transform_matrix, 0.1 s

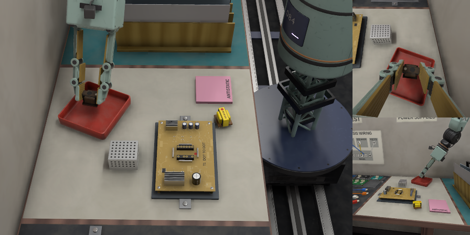R 860 165 78, 32 45 -84, 82 -58 0, 42. Base. Camera 993 1016 941, -26 -60 -75, -92 39 0
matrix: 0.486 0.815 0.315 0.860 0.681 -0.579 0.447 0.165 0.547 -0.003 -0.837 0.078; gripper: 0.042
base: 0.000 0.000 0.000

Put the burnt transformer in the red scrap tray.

matrix: 0.486 0.815 0.315 0.860 0.681 -0.579 0.448 0.165 0.548 -0.004 -0.837 0.070; gripper: 0.031
